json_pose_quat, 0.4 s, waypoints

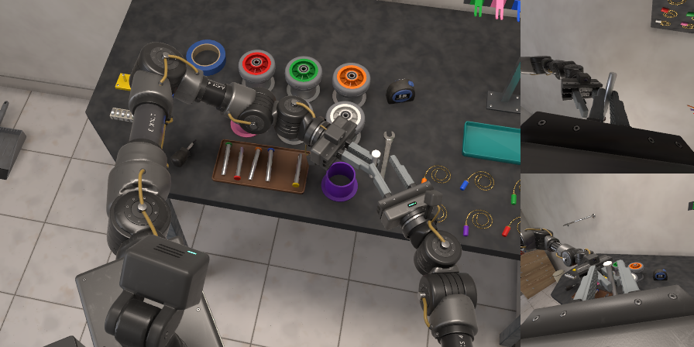R 559 248 1113, 0 100 0, 100 0 0, 36. L 557 286 1059, 50 -86 0, 86 50 0, 11. Camera 137 -264 2235, 15 46 -87, 92 -38 -5
{"right": {"position": [0.559, 0.248, 1.113], "rotation": [0.500, -0.499, -0.502, -0.500], "gripper": 0.036}, "left": {"position": [0.557, 0.286, 1.059], "rotation": [0.612, 0.353, 0.614, -0.351], "gripper": 0.011}}

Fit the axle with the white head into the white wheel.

{"right": {"position": [0.559, 0.275, 1.113], "rotation": [0.499, -0.499, -0.501, -0.500]}, "left": {"gripper": 0.000}}
